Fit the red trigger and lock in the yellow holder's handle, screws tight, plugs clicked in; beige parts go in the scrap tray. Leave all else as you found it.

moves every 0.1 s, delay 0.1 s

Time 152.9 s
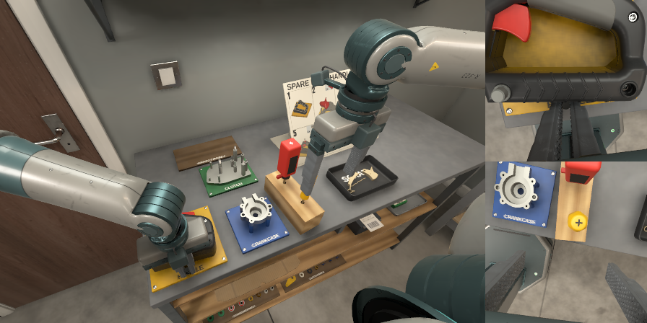C544 R547595330500600500590500544110e631538330 L467645301500600500592500539011e389543299 E476544

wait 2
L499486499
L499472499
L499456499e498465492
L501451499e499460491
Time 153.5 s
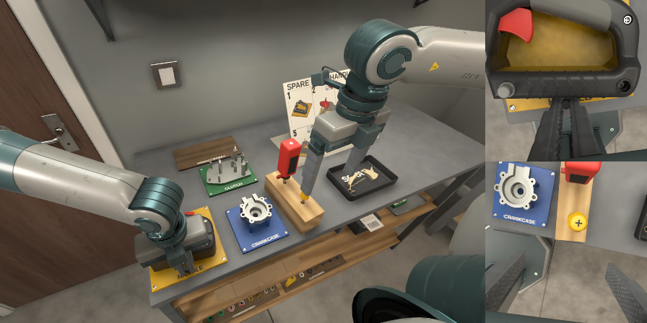C544 R547595330500600500590500544110e631538330 L467638301500600500592500539011e388538298 E476544

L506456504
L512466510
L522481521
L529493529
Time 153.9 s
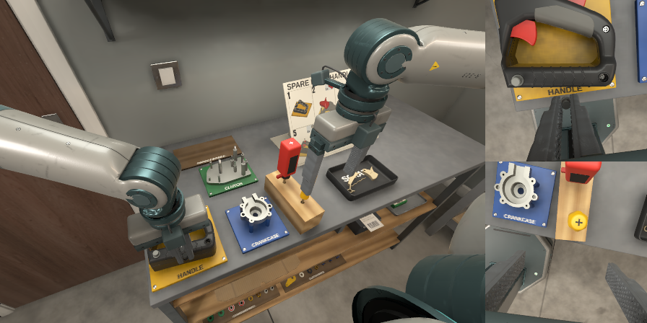C544 R547595330500600500590500544110e631538330 L470626304500600500592500539011e391528298 E476544

L529502528
L524505523
L514504513
hold
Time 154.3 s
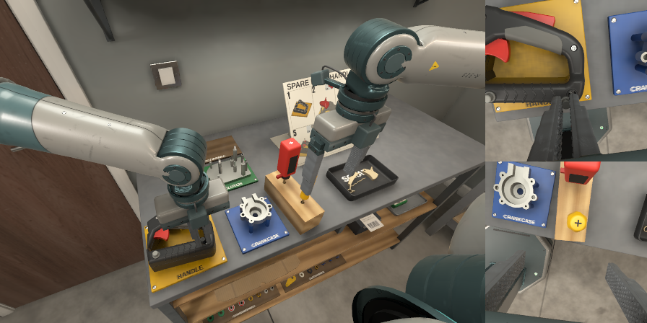C544 R547595330500600500590500544110e630538330 L478627312500600499592500539011e399530302 E476544

hold
L500500499
hold
hold
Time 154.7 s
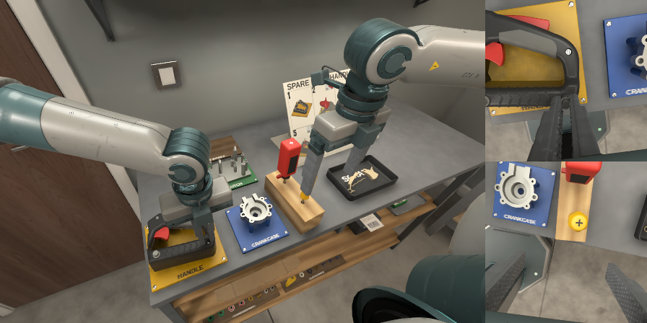C544 R547595330500600500590500544110e631538330 L479627313500600500592500539011e400531303 E476544

hold
L499502498
L499505498
L499508498
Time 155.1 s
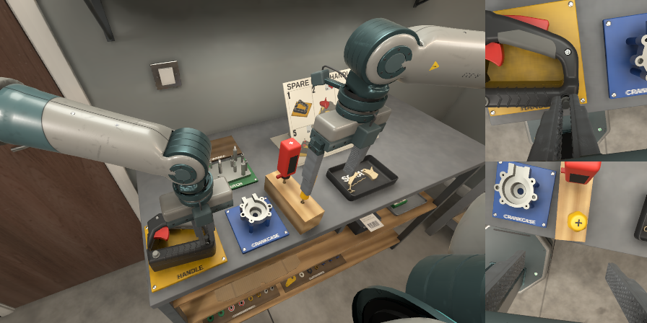C544 R547595330500600500590500544110e630538330 L479628313500600500592500539011e400531303 E476544

L500508499
L500508499
L500507499
L499506498
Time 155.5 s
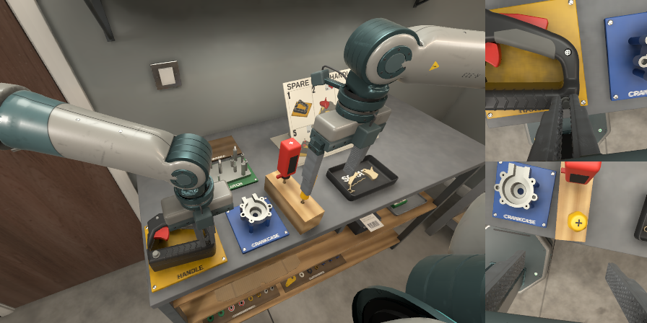C544 R547595330500600500590500544110e630538330 L479630313500600500592500539011e400533303 E476544

L499507498
hold
hold
L499504498
L499500498
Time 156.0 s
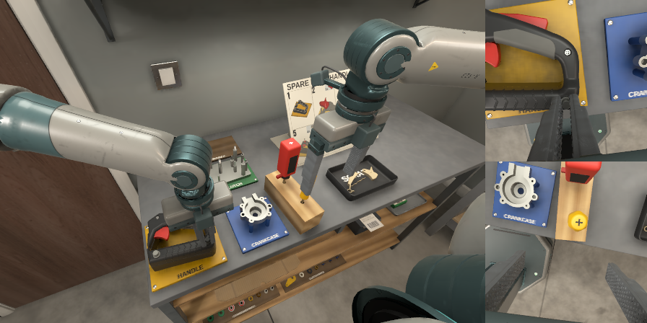C544 R547595330500600500590500544110e630538330 L479630313500600501592500539011e400533304 E476544

L499498498
L499497498e500495499
hold
hold
